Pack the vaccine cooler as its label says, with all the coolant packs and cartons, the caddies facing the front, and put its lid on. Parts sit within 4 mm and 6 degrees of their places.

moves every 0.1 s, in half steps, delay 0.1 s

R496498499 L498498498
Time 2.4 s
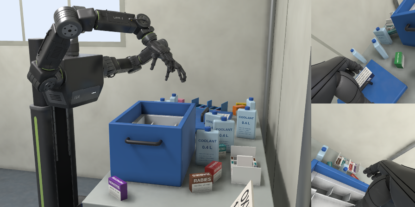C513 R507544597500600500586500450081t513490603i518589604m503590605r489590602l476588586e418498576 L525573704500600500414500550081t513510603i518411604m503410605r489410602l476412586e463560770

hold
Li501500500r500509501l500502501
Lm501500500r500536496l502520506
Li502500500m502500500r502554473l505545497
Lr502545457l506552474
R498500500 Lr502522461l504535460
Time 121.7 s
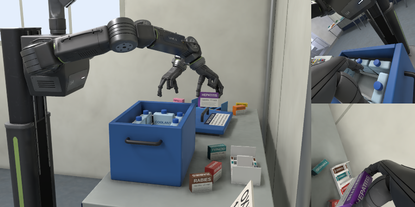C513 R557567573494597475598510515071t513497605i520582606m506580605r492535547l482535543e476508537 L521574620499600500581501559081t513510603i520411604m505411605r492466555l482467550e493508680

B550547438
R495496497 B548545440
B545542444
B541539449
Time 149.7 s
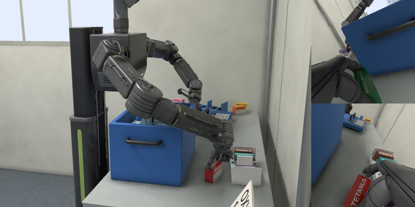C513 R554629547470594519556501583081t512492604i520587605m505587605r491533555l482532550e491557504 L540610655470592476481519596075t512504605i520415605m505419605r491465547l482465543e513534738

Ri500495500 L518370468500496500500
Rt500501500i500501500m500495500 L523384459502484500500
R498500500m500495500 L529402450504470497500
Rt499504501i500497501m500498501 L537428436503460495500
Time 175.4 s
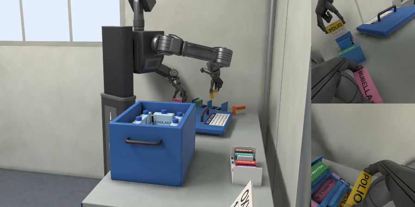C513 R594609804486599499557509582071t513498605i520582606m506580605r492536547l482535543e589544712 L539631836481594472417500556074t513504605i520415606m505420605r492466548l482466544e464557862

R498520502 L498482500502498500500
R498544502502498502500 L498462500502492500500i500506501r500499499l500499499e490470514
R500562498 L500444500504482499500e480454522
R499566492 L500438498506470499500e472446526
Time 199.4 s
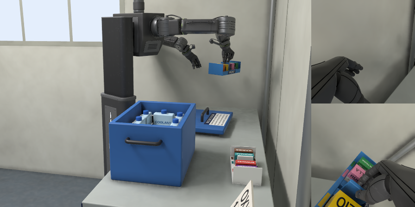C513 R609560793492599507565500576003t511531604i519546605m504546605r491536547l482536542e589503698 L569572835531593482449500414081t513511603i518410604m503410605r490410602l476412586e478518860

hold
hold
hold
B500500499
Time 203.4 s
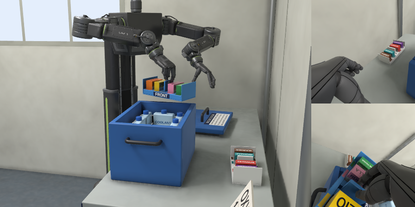C513 R513560618506600508576500435003t511531604i519546605m504546605r491536547l482536542e420502637 L555572658483593469413500550081t513511603i518410604m503410605r490410602l476412586e580518750

B500501485
B500501492
hold
R501494504
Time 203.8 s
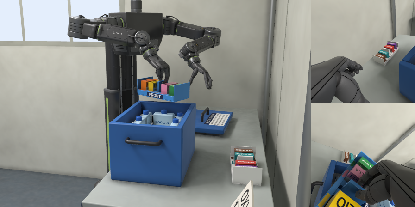C513 R508560617507600507573500432003t511531604i519546605m504546605r491536547l482536542e414502640 L551572655481593470415500553081t513511603i518410604m503410605r490410602l476412586e579518745

hold
hold
hold
R497490496500508500500i499490496m501489494
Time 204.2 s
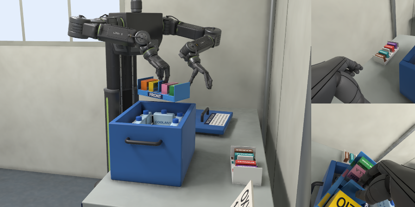C513 R508560617506600507574500432003t511531604i519546605m504546605r491536547l482536542e414502640 L551572655481593470415500553081t513511603i518410604m503410605r490410602l476412586e579518745

R495484487500518500500
R493482473498530500500
R491484463498536500500t501520491m498490495
R488490457498542500500
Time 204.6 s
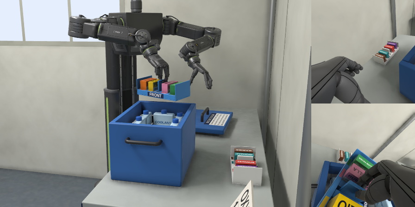C513 R508559613507600507565500424002t511530605i520545605m508546605r491536547l482536542e415502640 L551572655481593470415500553081t513511603i518410604m503410605r490410602l476412586e579518745

R487492454498544500500
R487494454498544500500
R489492451498544500500
R489494453498544500500t503520492i498492497m498488494
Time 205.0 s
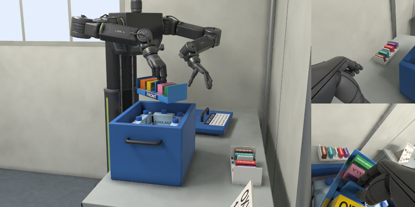C513 R506558605508600504543500410002t511531604i520545605m507547606r491536547l482536542e417502639 L551572655481593470415500553081t513511603i518410604m503410605r490410602l476412586e579518745

R489496453498544502500
R487498454498542502500e535498493
R487500454500542502500e537498493
R488502456498544500500e539500493
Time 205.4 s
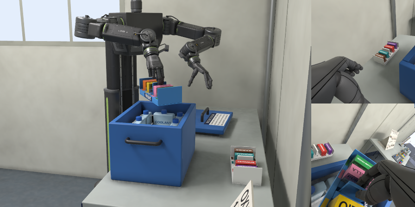C513 R504559595508600502519500402003t511531604i520545605m508547606r491536547l482536542e422503638 L551572655481593470415500553081t513511603i518410604m503410605r490410602l476412586e579518745

R488506456498544500500t504521492m497488493e542504494
R490512459498542500500e546506493
R491516463498540500500
R493518475498534500500
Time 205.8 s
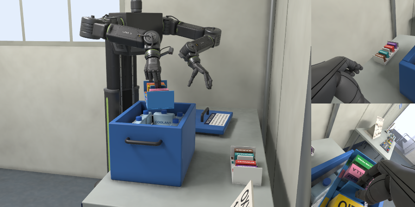C513 R502561587508600499492500400003t512531605i520545605m508546605r491536547l482536542e428503637 L551572655481593470415500553081t513511603i518410604m503410605r490410602l476412586e579518745

R495516487498526500500
R497508496498516500500
hold
hold
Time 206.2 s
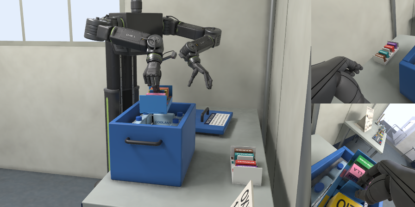C513 R501564584508600497477499403003t512530605i520545605m508546605r491536547l482536542e433505637 L551572655481593470415500553081t513511603i518410604m503410605r490410602l476412586e579518745

hold
R501518506502510500500e520500500
R501542506504518499500t504521491e533504500
R499566504505516495500e529516501
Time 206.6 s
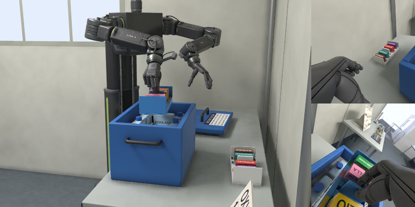C513 R501566584508600498474500403003t512530605i520545605m508546605r491536547l482536542e434505637 L551572655481593470415500553081t513511603i518410604m503410605r490410602l476412586e579518745

R494578503506508491500
R492584501508502486500
R488588502509500484500
R488588502509500482500
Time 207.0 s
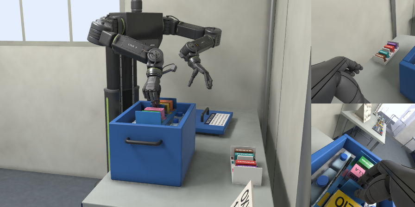C513 R501581584513599502470506405003t514531605i520546606m508546605r491536547l482536542e437509637 L552572655481593470415500553081t513511603i518410604m503410605r490410602l476412586e579517745

R492584501509500482500
R500568502505500485500
R507548503
R507532505501500496500
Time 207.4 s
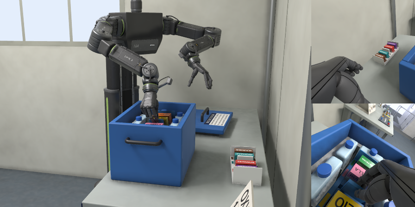C513 R501597584523597507471514405003t513531605i520546606m508546605r491536547l482536542e437519639 L551572655481593470415500553081t513511603i518410604m503410605r490410602l476412586e579517745

R503522504
R490512500
R479504496m497488493
R477502496
